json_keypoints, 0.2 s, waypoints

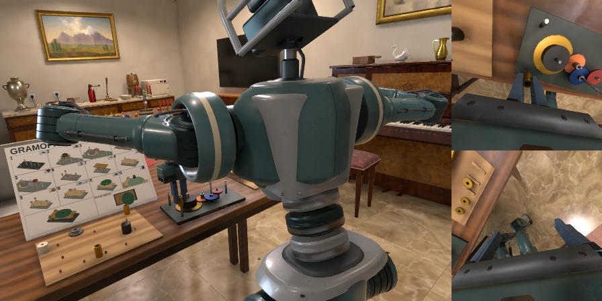R 268 -370 975, -1 0 -100, -50 -86 0, 110. L 340 186 878, 0 0 -100, 18 -98 0, 17. Base. Camera -481 416 1272, 86 -42 -28, -46 -89 -6
{"right": {"points": [269.3, -370.5, 1094.8, 300.5, -313.9, 974.5, 235.3, -426.4, 975.0]}, "left": {"points": [340.5, 186.5, 997.5, 343.4, 167.7, 877.6, 336.8, 204.0, 877.5]}, "base": [0.0, 0.0, 0.000]}

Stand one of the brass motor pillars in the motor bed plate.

{"right": {"points": [269.4, -370.5, 1094.7, 299.9, -313.6, 974.5, 235.9, -426.8, 975.0]}, "left": {"points": [340.3, 186.5, 981.3, 342.9, 169.5, 861.4, 336.9, 202.2, 861.2]}, "base": [-0.6, 0.2, 0.000]}
